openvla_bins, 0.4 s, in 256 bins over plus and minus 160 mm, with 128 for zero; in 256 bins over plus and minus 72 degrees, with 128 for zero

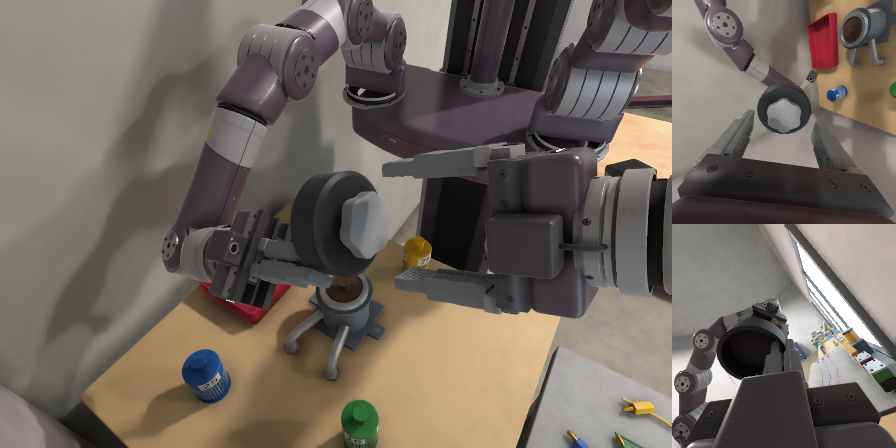R -19 40 364, 73 2 -68, -27 93 -25, 7. L 59 1 317, -74 -3 67, 13 97 19, 80. Base. Camera 625, -5 -70 -71

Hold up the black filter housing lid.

128 128 128 128 128 128 1 118 128 135 147 129 109 217 128 128 128
